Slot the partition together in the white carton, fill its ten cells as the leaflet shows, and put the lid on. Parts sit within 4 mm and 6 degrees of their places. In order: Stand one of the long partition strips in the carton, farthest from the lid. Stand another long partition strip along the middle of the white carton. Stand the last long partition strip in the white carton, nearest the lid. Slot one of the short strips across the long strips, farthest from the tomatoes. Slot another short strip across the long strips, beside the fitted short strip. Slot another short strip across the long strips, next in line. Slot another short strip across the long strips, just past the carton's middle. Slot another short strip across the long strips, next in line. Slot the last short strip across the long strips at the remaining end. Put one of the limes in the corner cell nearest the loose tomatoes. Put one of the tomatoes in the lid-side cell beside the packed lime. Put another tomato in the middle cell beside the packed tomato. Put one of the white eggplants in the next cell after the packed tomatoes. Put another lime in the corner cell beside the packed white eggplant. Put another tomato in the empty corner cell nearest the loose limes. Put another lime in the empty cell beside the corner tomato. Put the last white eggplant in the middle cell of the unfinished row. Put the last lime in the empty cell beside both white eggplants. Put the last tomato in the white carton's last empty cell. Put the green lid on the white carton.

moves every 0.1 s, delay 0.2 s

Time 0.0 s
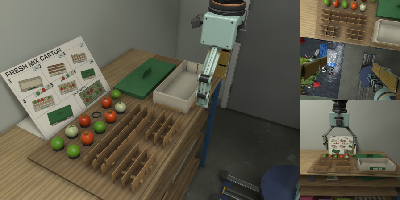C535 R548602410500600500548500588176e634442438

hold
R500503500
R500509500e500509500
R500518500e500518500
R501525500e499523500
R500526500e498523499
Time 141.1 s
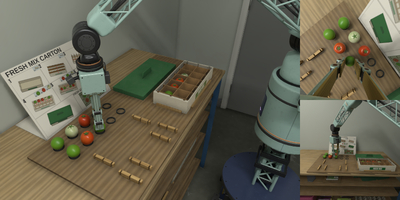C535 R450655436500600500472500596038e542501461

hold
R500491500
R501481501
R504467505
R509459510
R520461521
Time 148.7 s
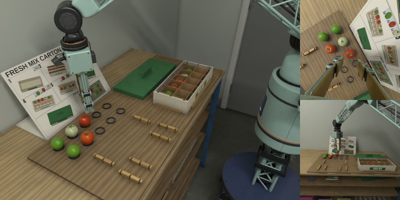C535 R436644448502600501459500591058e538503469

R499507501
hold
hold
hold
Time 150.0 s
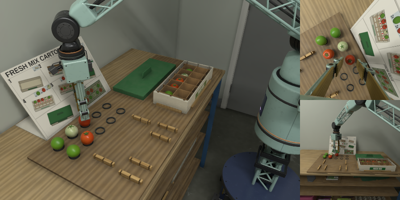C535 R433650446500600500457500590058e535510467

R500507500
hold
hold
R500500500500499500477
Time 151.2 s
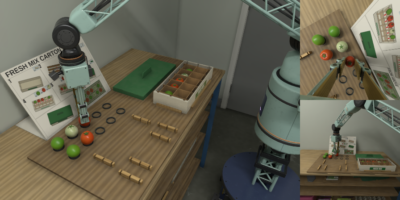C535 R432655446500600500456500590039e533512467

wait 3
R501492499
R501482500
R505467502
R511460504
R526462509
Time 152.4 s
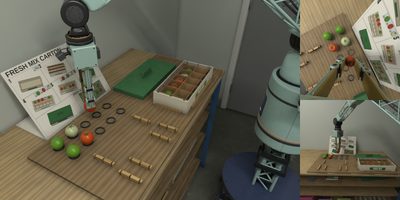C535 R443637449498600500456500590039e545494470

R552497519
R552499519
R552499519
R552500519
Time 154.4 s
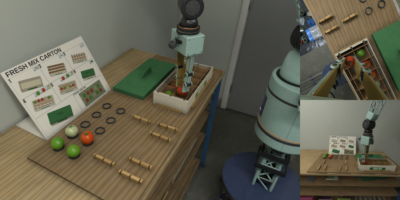C535 R537644484500600500456500590039e589454488

R500502499500500501511
hold
R500500500
hold
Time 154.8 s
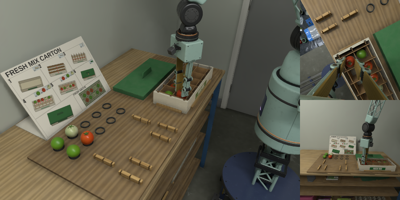C535 R536648484500600500456500590040e585456488

hold
hold
R499492499500500500508
R495484496
R482481486500501500500
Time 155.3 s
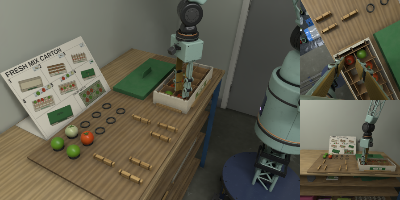C535 R536648484500600500456500590050e585456488

R466484475500502500500
R457491467
R455497465500502500500
R454501464
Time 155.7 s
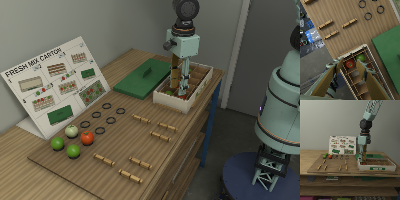C535 R529641478500600500458500591058e588454485

R454501464499502501500
R454500465499502501500
R454501465499502502500
R453501464499502502500
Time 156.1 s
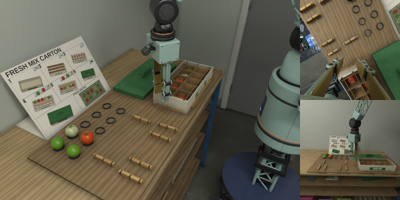C535 R510640463501600501460499592058e579461476

R454501464499502502500
R454501465498502502500
R454501465498502502500
R453501465499502502500
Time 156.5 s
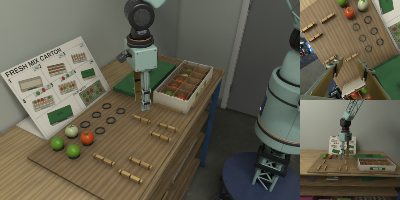C535 R490640448502600502463499593058e568471468

R454502464499502502500
R454501464499502502500
R453501465499502503500
R453502464498502503500
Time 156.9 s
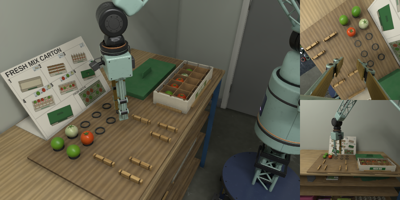C535 R471640433502600501466499594058e558483460

R454502464498502502500
R453504465499502502500
R455508465499502503500
R461515469499502503500
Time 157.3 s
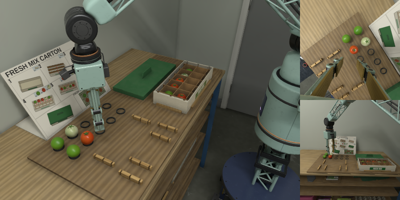C535 R451640418502600501469500595058e547498452

R468520476
R480521486
R491517494498501503500
R497509499
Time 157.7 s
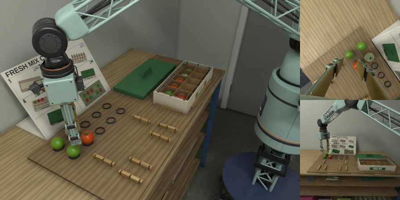C535 R435644406502600501471499596058e536518444

hold
hold
R500499500
R500500500500500500500
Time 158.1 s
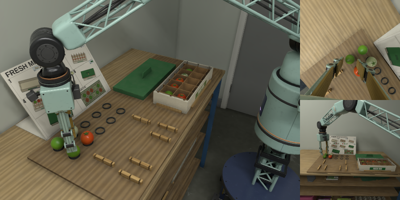C535 R432649404500600500472500596058e535522443

hold
hold
R500504500
R500508500
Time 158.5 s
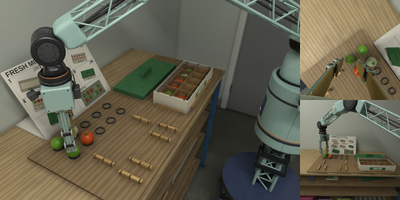C535 R432649404500600500472500596058e535521443

R499512500
R500512500
R500510500
R500507500
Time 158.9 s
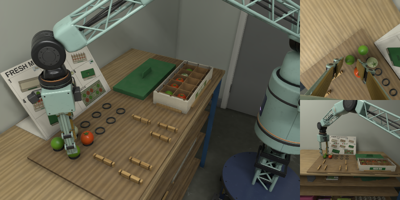C535 R432652404500600500472500596058e534523443

hold
R500501500
R500500500500500500475
hold
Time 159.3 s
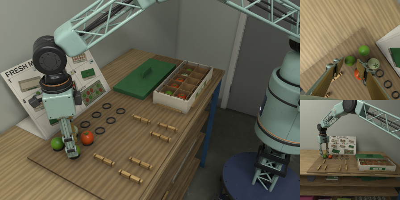C535 R432655404500600500472500596058e534524443

hold
hold
hold
hold
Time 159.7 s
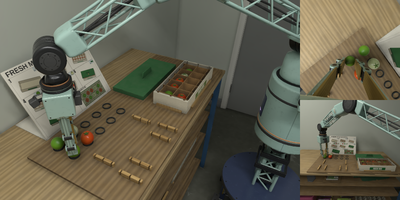C535 R432655404500600500472500596040e534524443

hold
hold
R500492500
R501482500
R504468503
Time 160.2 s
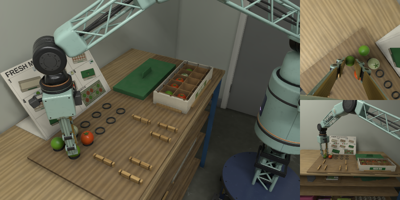C535 R432655404500600500472500596039e534524443

R509460508
R521461518
R532470527
R539482533
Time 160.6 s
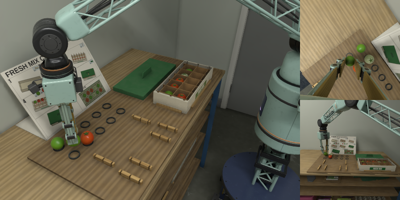C535 R435641406499600500472500596039e538516445

R541488534
R542494535
R542497535
R542499536
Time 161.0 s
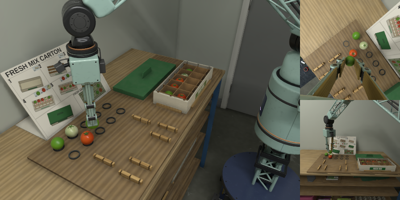C535 R451634420497600499472500596039e550494453

R542499536
R542500535
R542500536
R542500536
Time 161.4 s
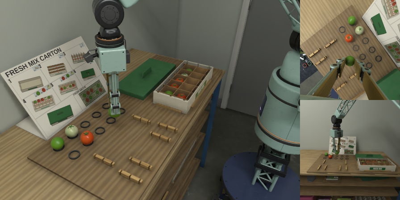C535 R469634435498600499472500596039e560479462

R542499535
R542500535
R542500536
R542500536
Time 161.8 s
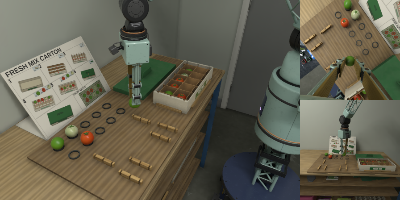C535 R488634450498600499472501596039e571468470

R542500536
R542500536
R542500535
R542500535
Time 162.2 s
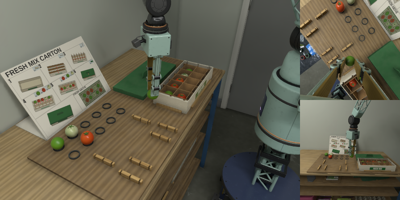C535 R506634466498600499472501596039e581460479

R542499536
R541500536
R541500535
R540501535
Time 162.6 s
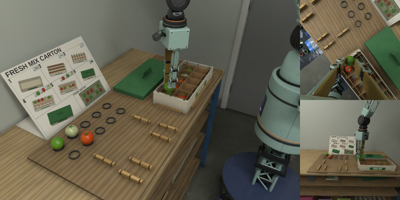C535 R524634481498600499472501596039e591453487

R538503533
R529509525
R519516516
R509524508
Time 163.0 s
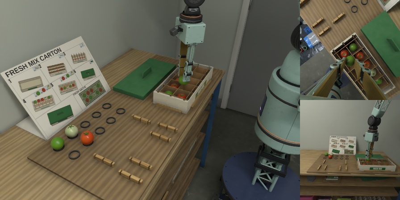C535 R541635495498600498472501596039e600448495

R503529503
R499525500
R499516499
R500507500
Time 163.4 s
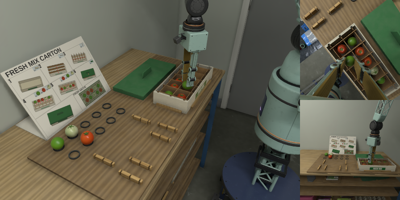C535 R544645498501600500472500596039e593451497

R500502500500500501510
R500499500500500500509
R500499500
hold
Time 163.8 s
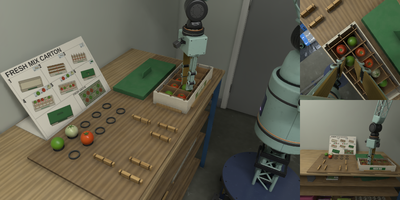C535 R544648498500600500472500596039e588454497

hold
hold
R499493499500500500510
R495485497500501500500
R481481489500505500500
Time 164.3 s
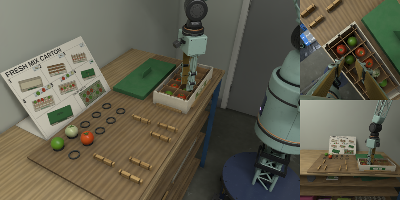C535 R544648498500600500472500596048e588454497

R466484481500509500500
R456491475500513500500
R452496473500516500500
R450501472499517500500
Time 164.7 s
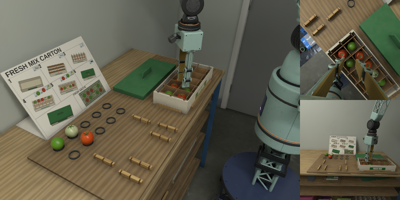C535 R537641494500600500479500598048e592452494

R451501471499517501500
R452501472499517502500
R451500471499517502500
R451501472499517502500
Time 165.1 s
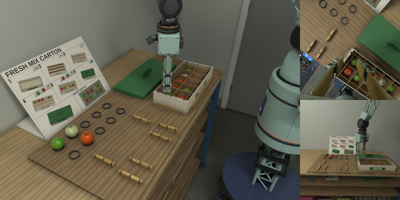C535 R516640482502600501503499600058e582458487

R451501472499517502500
R451501472499517502500
R450501472499517503500
R451501472499517503500
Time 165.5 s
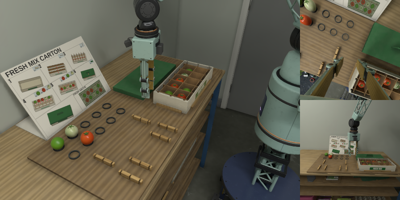C535 R496640470502600501529498596058e571467481

R451501472499517502500
R451501472499517502500
R451501472499517503500
R451501472499517503500
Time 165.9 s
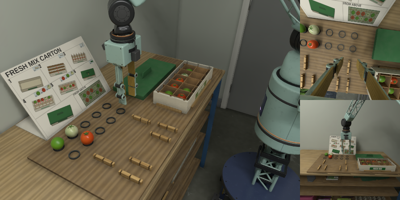C535 R475640459502600501552498585058e560477474

R450501472499517503500
R451502472499517502500
R451502472499517502500
R451504472499517503500
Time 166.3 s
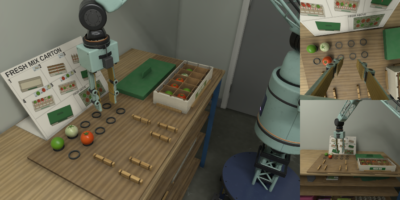C535 R454640447502600501572498569058e549490468

R453507473499516503500
R459514477499514503500
R467521482499512503500
R480520489499507503500
